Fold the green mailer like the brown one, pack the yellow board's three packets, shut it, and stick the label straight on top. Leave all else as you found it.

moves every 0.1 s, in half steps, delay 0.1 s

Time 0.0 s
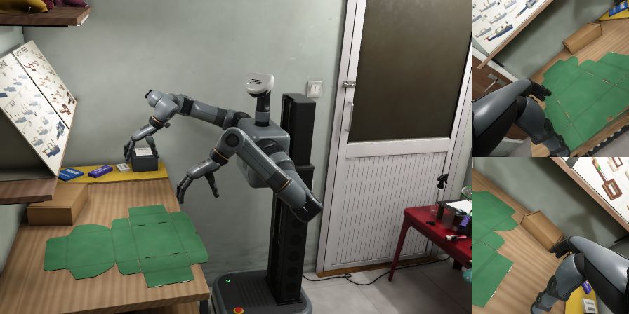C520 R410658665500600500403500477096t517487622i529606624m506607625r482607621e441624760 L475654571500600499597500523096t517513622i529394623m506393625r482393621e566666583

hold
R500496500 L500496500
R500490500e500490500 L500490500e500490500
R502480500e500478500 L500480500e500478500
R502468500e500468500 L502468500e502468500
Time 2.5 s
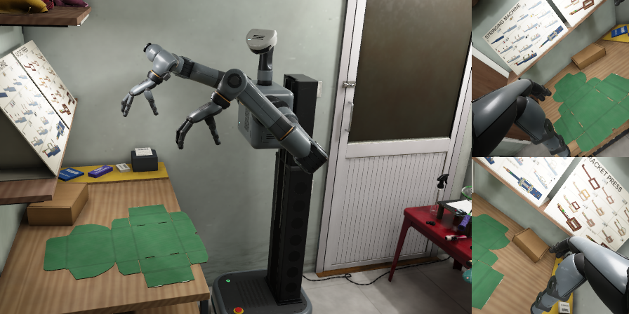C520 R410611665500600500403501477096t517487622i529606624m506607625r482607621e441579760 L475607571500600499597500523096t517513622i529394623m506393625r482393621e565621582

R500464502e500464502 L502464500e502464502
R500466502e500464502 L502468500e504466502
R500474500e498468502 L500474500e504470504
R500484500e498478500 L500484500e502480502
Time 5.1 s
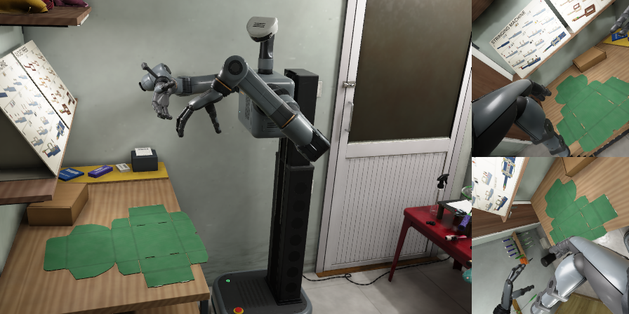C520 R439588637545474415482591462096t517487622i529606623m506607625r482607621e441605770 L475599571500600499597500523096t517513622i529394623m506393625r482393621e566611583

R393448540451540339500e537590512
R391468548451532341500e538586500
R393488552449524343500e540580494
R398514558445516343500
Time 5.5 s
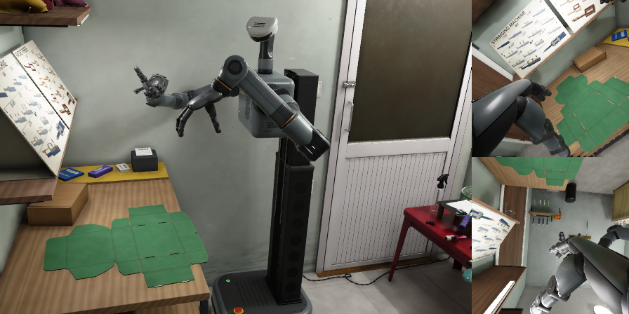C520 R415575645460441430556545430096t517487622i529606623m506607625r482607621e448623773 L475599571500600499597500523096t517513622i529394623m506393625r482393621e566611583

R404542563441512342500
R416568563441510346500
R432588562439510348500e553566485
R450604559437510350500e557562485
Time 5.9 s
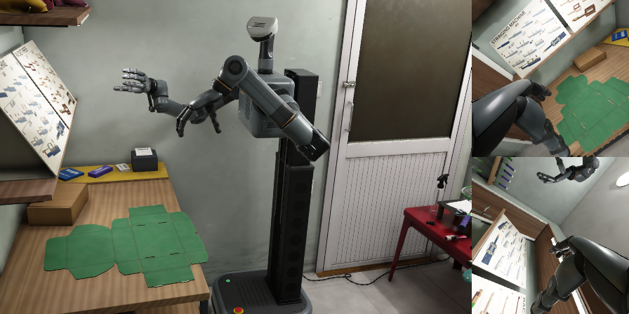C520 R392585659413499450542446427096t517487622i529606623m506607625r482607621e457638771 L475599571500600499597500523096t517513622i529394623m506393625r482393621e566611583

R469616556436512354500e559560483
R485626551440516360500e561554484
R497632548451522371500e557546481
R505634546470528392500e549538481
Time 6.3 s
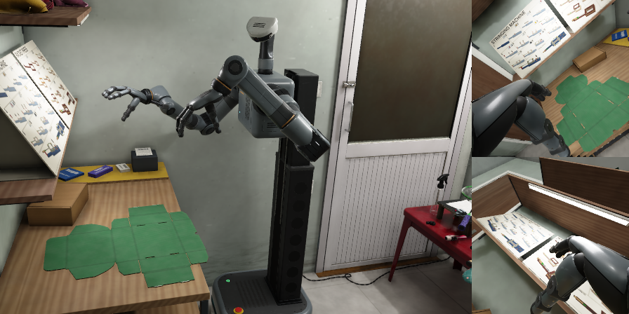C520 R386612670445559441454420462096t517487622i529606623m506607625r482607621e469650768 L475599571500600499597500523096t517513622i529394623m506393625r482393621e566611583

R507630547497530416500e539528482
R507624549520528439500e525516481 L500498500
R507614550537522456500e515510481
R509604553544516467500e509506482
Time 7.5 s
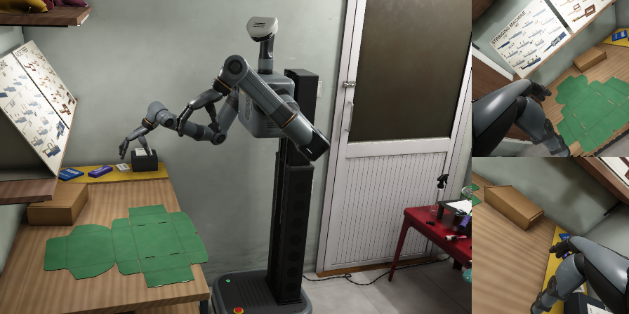C520 R396670702506600496401505489096t517487622i529606623m506607625r482607621e481658759 L475599571500600499597500523096t517513622i529394623m506393625r482393621e566611583

R504504506
hold
R500500500
R500500500
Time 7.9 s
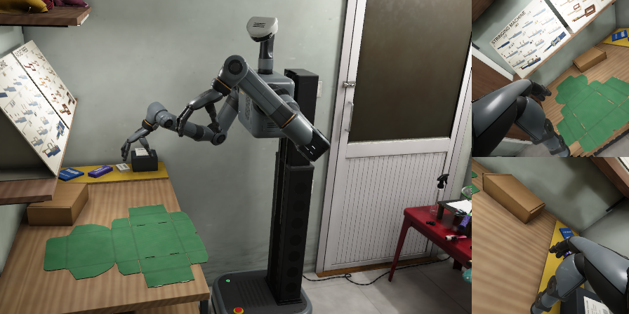C520 R397672704509600501401509490096t517487622i529606623m506607625r482607621e481658759 L475599571500600499597500523096t517513622i529394623m506393625r482393621e566611583

hold
L498502498
L497508490502496502500
L491522475506492504500e490522503
L482542459510488505500e482544507
L471562448512484505500e471556510
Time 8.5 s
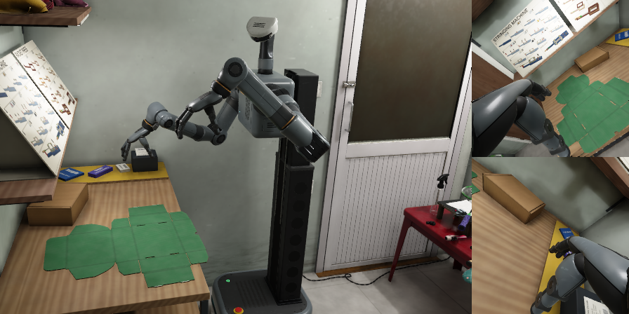C520 R397672704509600501401509490096t517487622i529606623m506607625r482607621e481658759 L474601569498600501597501526096t517513622i529394623m506393625r482393621e565613583

L459584444514480505500e463568516
L447608451516480503500e451578523
L432628468514482499500e438584532
L412640493512486497500e426584540
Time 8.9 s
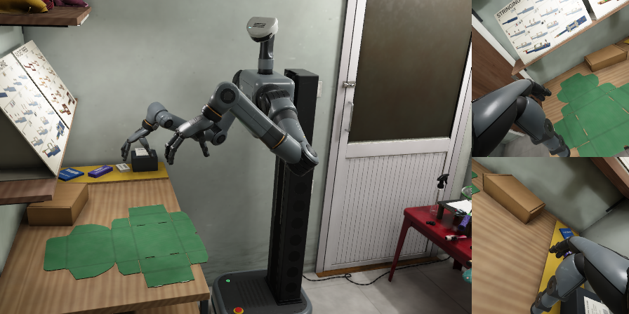C520 R398672704509600501401509490096t517487622i529606623m506607625r482607621e481658759 L466619558495599512592500539096t517513622i529394623m506393625r482393621e557627586

L392648524508492492500e413580547
L378642557505498490500e405572555
L373626587499506490500e402560562
L371604611492512492500e404548567
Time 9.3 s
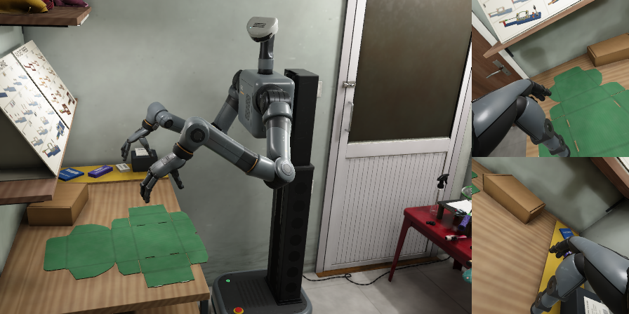C520 R397672704509600501401509490096t517487622i529606623m506607625r482607621e481658759 L445650562500598519589492544096t517513622i529394623m506393625r482393621e539643596

L379578625486516493500e410534565
L392554628484518495500e418524561
L409534619484518499500e433514556
L430520600486516501500e449508547
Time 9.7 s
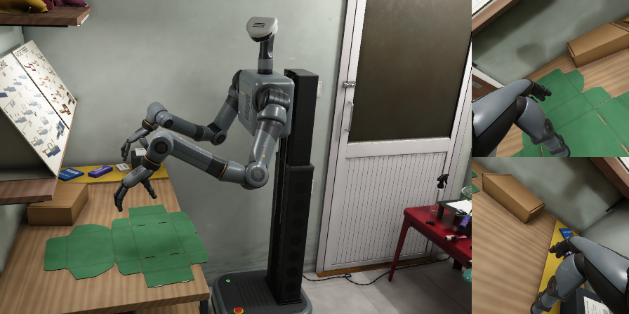C520 R397672704509600501401509491096t517487622i529606623m506607625r482607621e481658759 L419668586508599511593488535096t517513622i529394623m506393625r482393621e519651609

L454508571490512501500e464504532
L476502539494508502500e481502517
L491500514
hold
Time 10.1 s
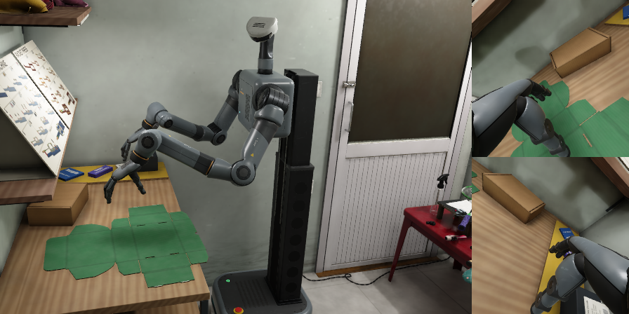C520 R397672704509600501401509491096t517487622i529606623m506607625r482607621e481658759 L408670602509600502596491527096t517513622i529394623m506393625r482393621e510652616

hold
hold
B499500499
B492500492
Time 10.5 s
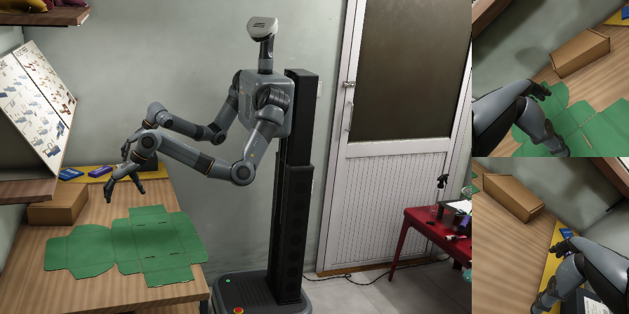C520 R397672704509600501401509490096t517487622i529606623m506607625r482607621e481658759 L408671602508600502596492527096t517513622i529394623m506393625r482393621e510652616

B481500479
L504496504 B468501464
R510494507 B456502451
L508492508 B447503443
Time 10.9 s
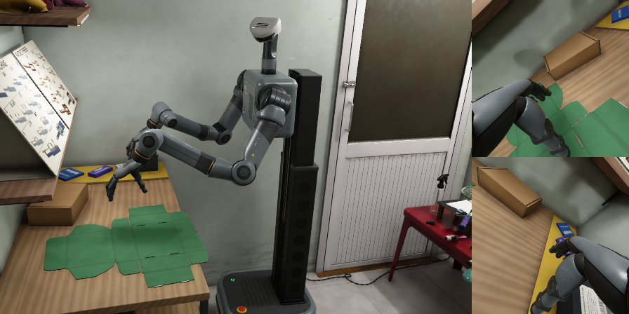C520 R404673712509600501401509496096t517487622i529606623m506607625r482607621e491658763 L409671610509600502597491522096t517513622i529394623m506393625r482393621e513652620

R506496504 B441503438
R502498500 B437504435
B437504434
L500500498 B439504437
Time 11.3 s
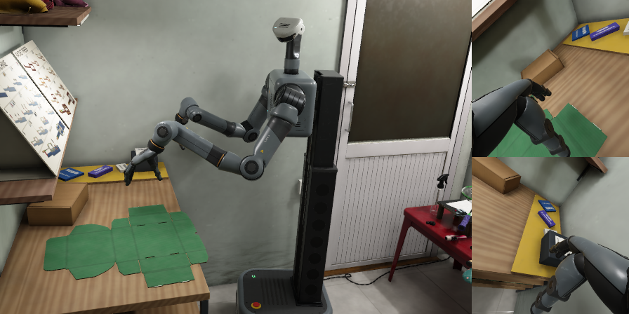C520 R433672743509600498401509514096t517487622i529606623m506607625r482607621e527658776 L419671641509600500600491503096t517513622i529394623m506393625r482393621e522652631

B444503443
B452502452
B463502462
B475501474
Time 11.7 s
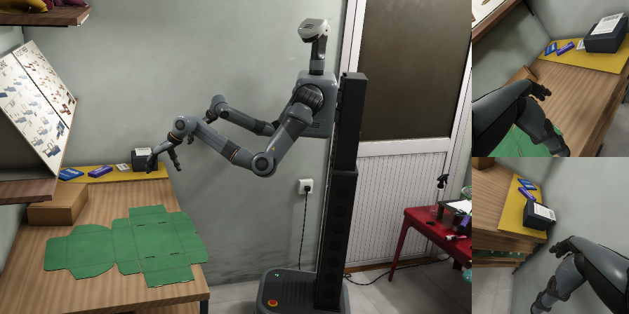C520 R466672766508600497405509531096t517487622i529606623m506607625r482607621e563658782 L434670668508600498599492486096t517513622i529394623m506393625r482393621e533652640

R492504498 L494506498 B488501488
R492504498 L494504496 B497501502
L494504496 B500501512
B499501522
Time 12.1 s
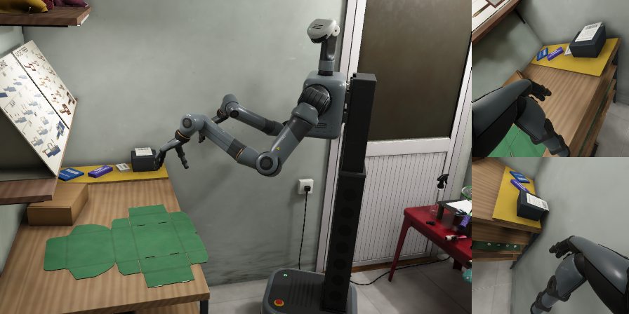C520 R475672770508600497407509536096t517487622i529606623m506607625r482607621e573658782 L439670674508600498598492481096t517513622i529394623m506393625r482393621e537652641

R502498496 B498501532
L506496496 B497501542
B496500551
R498500498 B496500559
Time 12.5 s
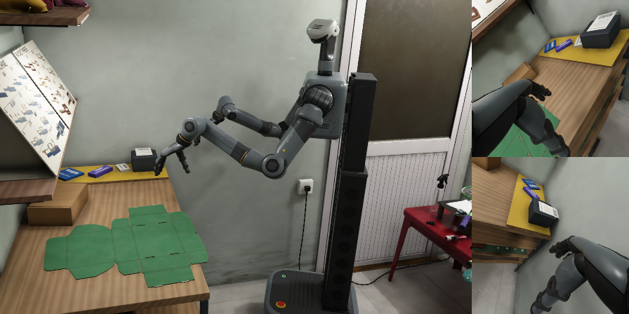C520 R470672758508600497404509527096t517487622i529606623m506607625r482607621e568658778 L443670659508600499599492490096t517513622i529394623m506393625r482393621e543652635

B496500566
R498500498500498500500 L500500498 B495500571
B495500576
R502498500 L504498498500498500500 B495500581
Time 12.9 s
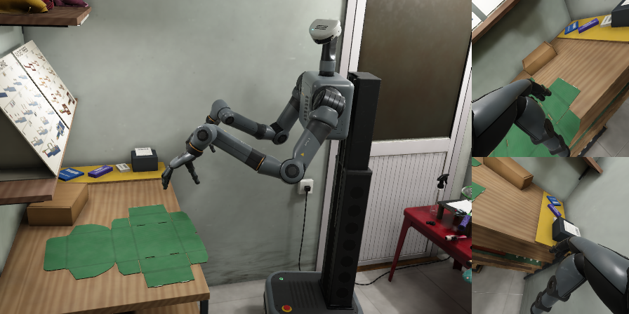C520 R464672730509600499401509508096t517487622i529606623m506607625r482607621e557658769 L456671628509600501599491508096t517513622i529394623m506393625r482393621e560652624

B494500583
B494500583
B494500582
B495500581
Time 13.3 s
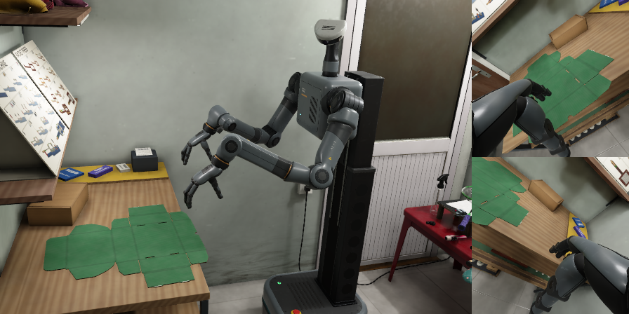C520 R465672695509600501402509484096t517487622i529606623m506607625r482607621e545658755 L482671594508600503594491533096t517513622i529394623m506393625r482393621e583652615

B495500578
B495500572
L498500502 B495500565
B495500559
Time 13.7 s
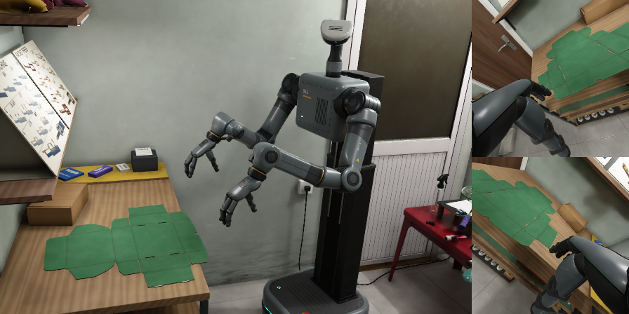C520 R474672663508600503408509462096t517487622i529606623m506607625r482607621e538658739 L513671568507600505584491553096t517513622i529394623m506393625r482393621e607652611

B496501551
B497501542
R500500502 B498501532
R498500502 L496500502 B498501522
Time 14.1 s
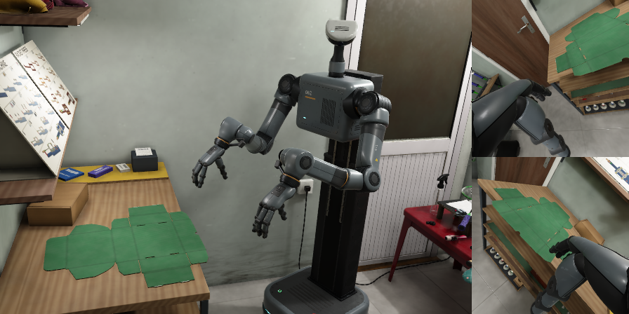C520 R484672643508600505415509448096t517487622i529606623m506607625r482607621e535658728 L537670555506600506575491566096t517513622i529394623m506393625r482393621e623652612

R498500504 L496500502500502500500 B499501511
R498500504500502500500 B502501501
B511501493
B523500485
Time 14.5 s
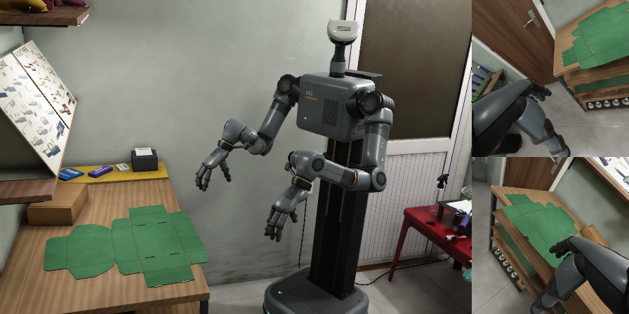C520 R487672637507600505417509445096t517487622i529606623m506607625r482607621e535658725 L544670552506600506572492568096t517513622i529394623m506393625r482393621e628652613

L494504496 B535500475
R492506496 B545499466
L490504499 B554498463
B560497459
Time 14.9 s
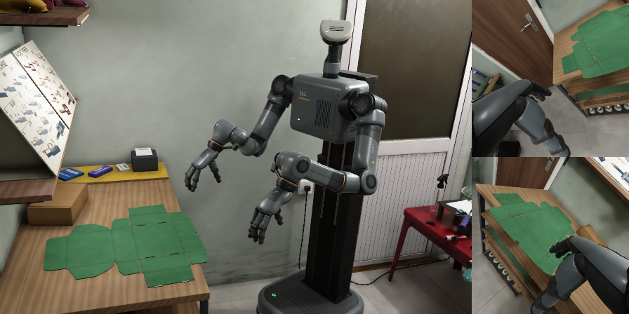C520 R474672634507600505415509449096t517487622i529606623m506607625r482607621e525658719 L527670546506600506575492566096t517513622i529394623m506393625r482393621e613652603

R496502502 B563497459
B563497461
B562497463
B557497466
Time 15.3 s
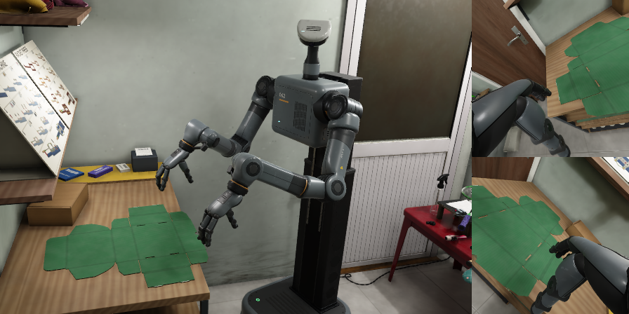C520 R445672633508600504410509458096t517487622i529606623m506607625r482607621e506658712 L489671540507600505582491557096t517513622i529394623m506393625r482393621e581652588

R502498502 B550497471
B540497477
B530498484
R508496500 L508496500 B518498493
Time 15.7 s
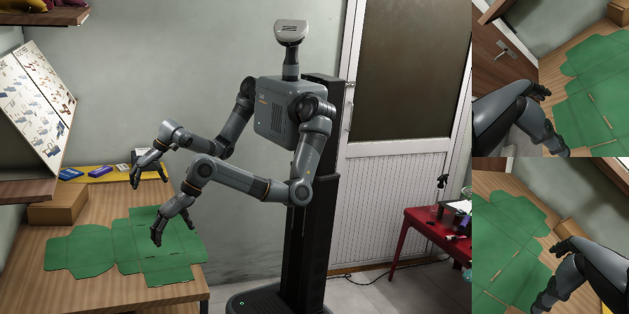C520 R422673634509600503406509467096t517487622i529606623m506607625r482607621e490658708 L456671538508600505587491549096t517513622i529394623m506393625r482393621e553652577

hold
hold
hold
hold
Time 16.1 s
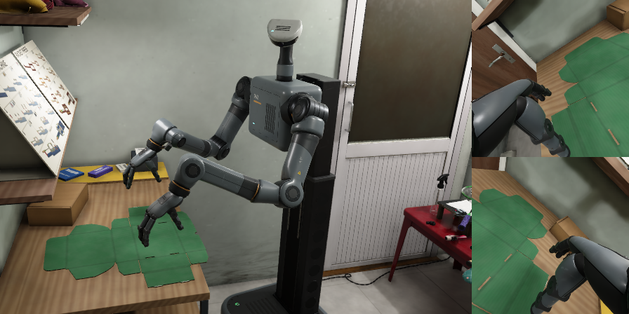C520 R418672634509600503406509468096t517487622i529606623m506607625r482607621e486658707 L451671537508600504587491548096t517513622i529394623m506393625r482393621e548652575

R496502500
hold
hold
hold
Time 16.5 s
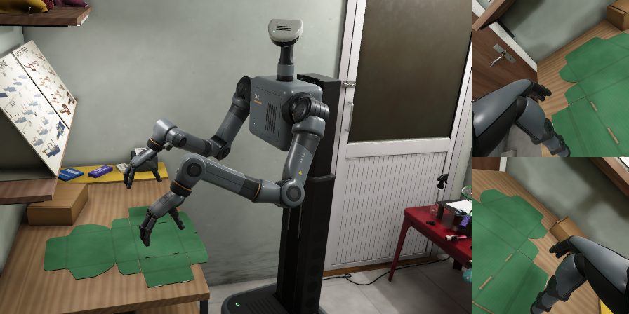C520 R418672634509600503406509468096t517487622i529606623m506607625r482607621e486658707 L451671537508600504587491548096t517513622i529394623m506393625r482393621e548652575

hold
hold
B500500500
Lm500510501r500504501
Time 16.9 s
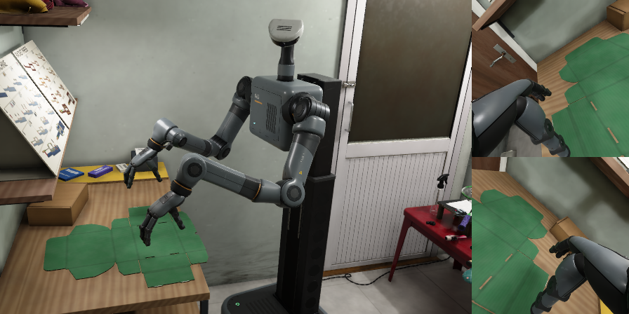C520 R418672634508600503406509468096t517487622i529606623m506607625r482607621e486658707 L452671537507600504587491548096t517513622i529394623m506393625r482393621e548652575

Lm500534493r502523499
Li500501500m500555472r505557482
Lm500551457r505561457
Lm500530461r503542451
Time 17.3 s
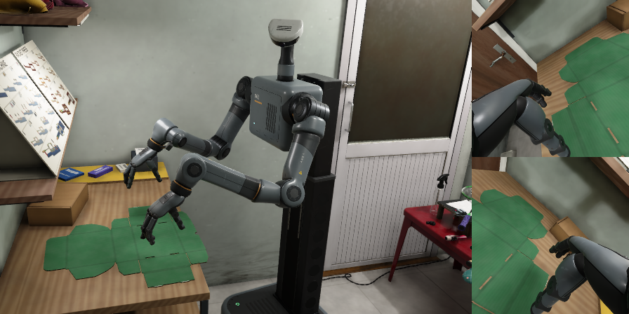C520 R418672634508600503406509468096t517487622i529606623m506607625r482607621e486658707 L452671537507600504587491548086t517513622i529394624m506427618r484419620e548652575

Lm500510478
Lr500502486
Lm500500495r500501494
Lm500500496r500499495
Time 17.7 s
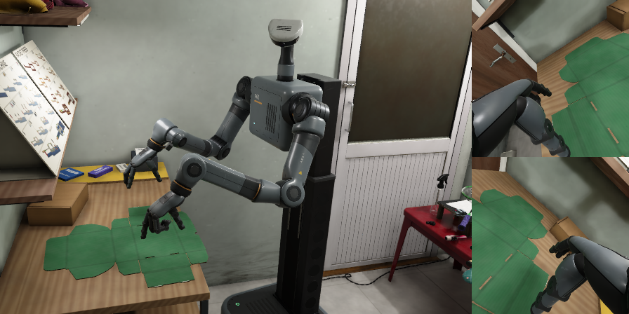C520 R418672634509600503406509468096t517487622i529606623m506607625r482607621e486658707 L452671537507600504587491548071t517513622i529395624m506456579r487461572e548652575

Rm500490501r500497501
Rm500466493r502477499
Ri500499500m500445472r505443482
Rm500449457r505439456
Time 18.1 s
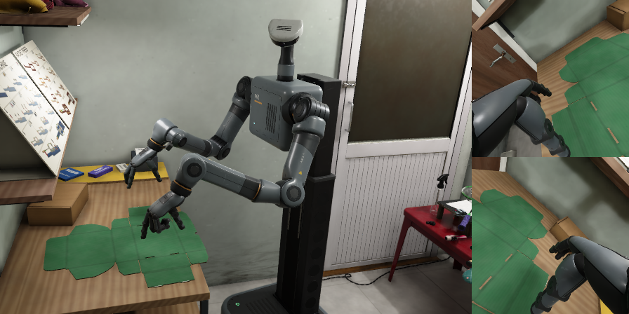C520 R418672634509600503406509468096t517487622i529606623m506595625r483601622e486658707 L452671537507600504587491548071t517513622i529395623m506456575r487460567e548652575

Rm500470461r503458450
Rm500490478
Rr500498486
Rm500500495r500500494
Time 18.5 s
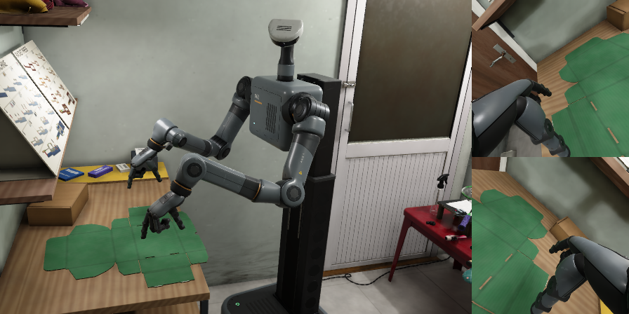C520 R418672634508600503406509468071t517487622i529605624m506544580r487540573e486658707 L452671537507600504587491548071t517513622i529395623m506456575r487460567e548652575

R498510500m500500496r500501496e496498508 L498510500
R488544497e495498516 L488544497
R478574497 L480574495
R474584496 L478586493
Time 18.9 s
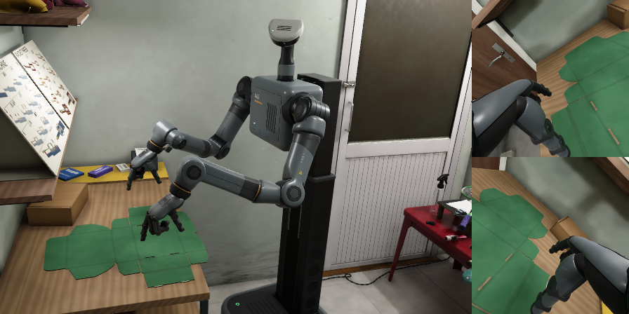C520 R417676634508600503406509468071t517487622i529605624m506544575r487540567e485658708 L451674537507600504587491548071t517513622i529395623m506456575r487460567e548652576

R478580497 L480582493
R488568497 L488570495500498500500
R494556500 L494556500
R498544500 L498544502
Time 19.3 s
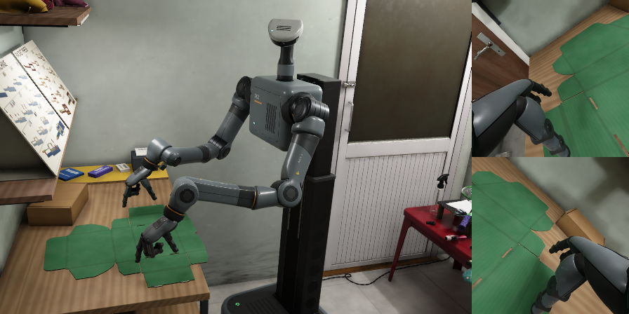C520 R413693633509600503406509468071t517487622i529605623m506544575r487540567e487658709 L447692535508600505587491549071t517513622i529395623m506456575r487460567e547653578

R500536500 L500536500
R500526500 L500528500
R500518500 L500520500
hold
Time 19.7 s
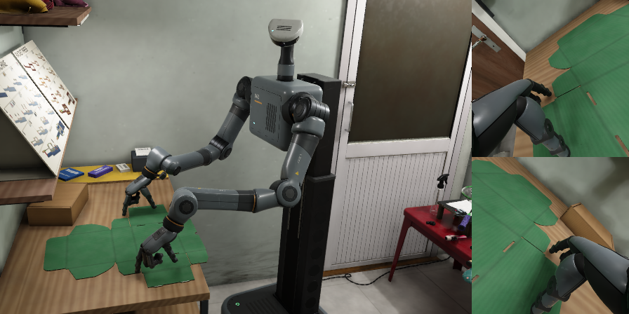C520 R412701633509600503406509468071t517487622i529605623m506544575r487540567e488659709 L446700536508600504587491549071t517513622i529395623m506456575r487460567e546654580

hold
hold
hold
hold
R500504500 L502504500
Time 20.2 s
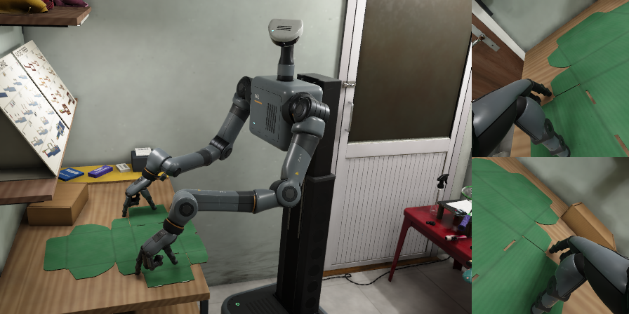C520 R412702633508600503406509468071t517487622i529605623m506544575r487540567e488659709 L447701536508600504587491549071t517513622i529395623m506456575r487460567e547654580

R500506500 L502508500
R502506500
L500504500
L500506500
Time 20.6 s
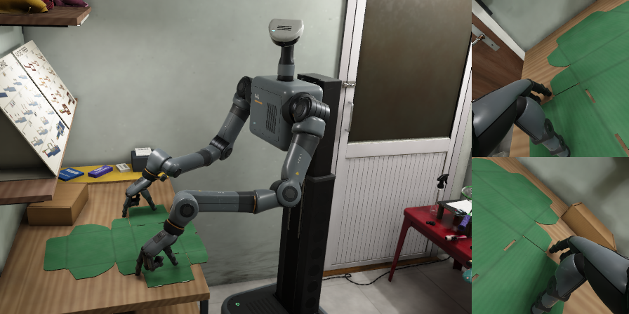C520 R412703633508600503406508468071t517487622i529606623m506544575r487540567e488659709 L447702536508600504587491549071t517513622i529395623m506456575r487460567e547654580

hold
R502504500 L502504502
R506504500 L506504502
R514502501 L512504503
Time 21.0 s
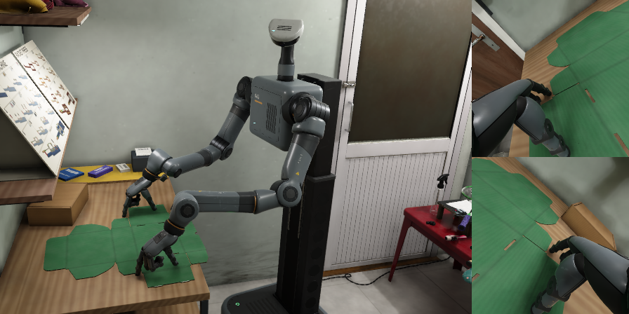C520 R413703633508600502406508468071t517487622i529606623m506544575r487540567e489659709 L447702536507600504587492549071t517513622i529394623m506456575r487460567e547654580

R526502498i500498500 L520504501500502498500
R542502494502502498500i500496501 L532502496500504498500i500503501
R554502493500504498500i499494502 L543502490i499504501
R563500492500504500500i499493502 L547502485502504500500i499506502
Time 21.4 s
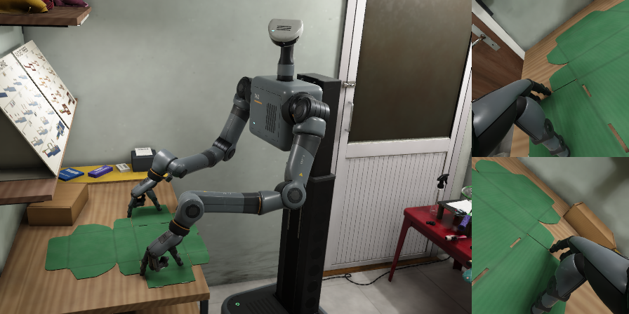C520 R419703632508600502405508469071t517487622i529606623m506544575r487540567e492661710 L452703536507600504588492547072t517513622i529393623m506456575r487460567e551656580

R565500492502504500500i499492502 L549502485i499507502
R561500492502504498500i499492502 L547502487500504498500i499507502
R555502491500504498500i499493502 L543502488500504498500i499507502
R545502493500504498500i499493502 L535502490500504498500i499507502
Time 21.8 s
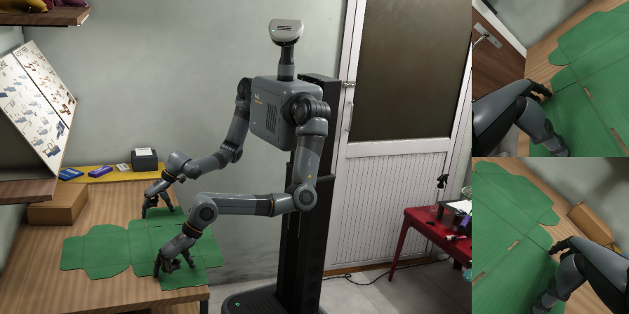C520 R432702631508600502404508472068t517487622i528599625m506544575r487540567e500663711 L462702533507600504589492545069t517513622i529398624m506456575r487460567e560657580

R534502496i499493502 L527502492i499507502
R518502497 Li499507501
hold
hold
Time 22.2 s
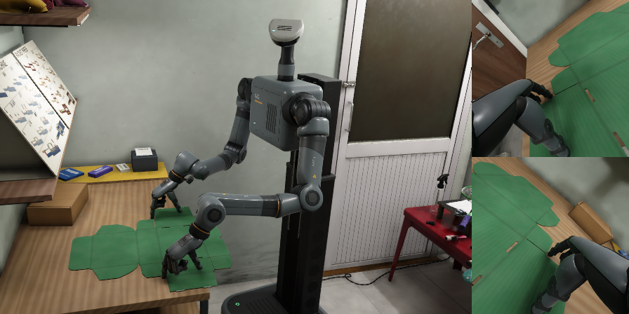C520 R438702630508600502404508473066t517487622i528595626m506544575r487540567e504664712 L466702532507600503590492543067t517513622i528403626m506456575r487460567e564657579

Ri500498500 Li499505501
Ri500499500 Li499506502
Ri500500499 Li499507502
Li499505501
Ri500501500 Li500504500
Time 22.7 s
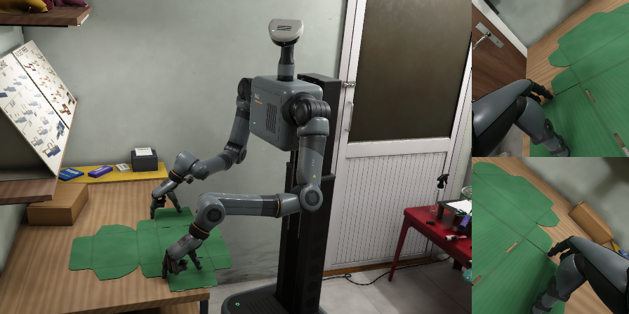C520 R438702630508600502404508473066t517487622i528595626m506544575r487540567e504664712 L466702532507600503590492544066t517513622i528404626m506456575r487460567e564657579

Ri500499501 Li500502500
Ri500498501 Li500501500
Ri500499500 Li500502501
hold
